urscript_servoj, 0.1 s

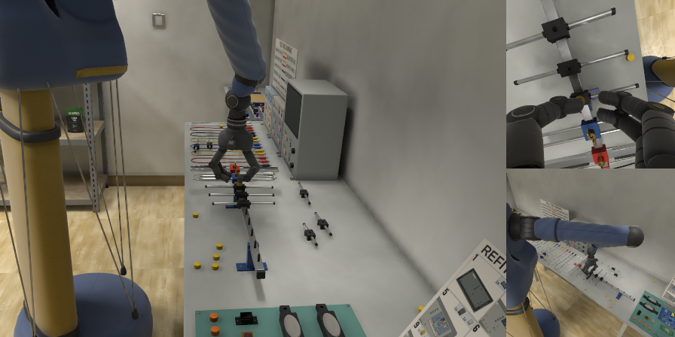R joints 56 99 -100 129 -51 -22 -14, 292 -587 106, -1 0 -100, -58 81 1, 20, tips 0 -22 159, 15 20 160, -15 21 160. Torso joints 901. Base. Camera -588 -1599 676, 64 67 -37, 74 -67 6
servoj([0.9716, 1.7204, -1.7476, 2.2475, -0.8859, -0.3776, -0.2360])
rq_move(221)
set_thumb([0.000, -0.022, 0.159])
set_index([0.015, 0.020, 0.160])
set_middle([-0.015, 0.021, 0.160])
set_torso([0.901])
set_base([0.000, 0.000, 0.0000])

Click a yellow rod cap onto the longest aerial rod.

servoj([0.9614, 1.7094, -1.7568, 2.2351, -0.8652, -0.3828, -0.2439])
set_index([0.015, 0.021, 0.160])
set_base([0.000, 0.000, 0.0001])
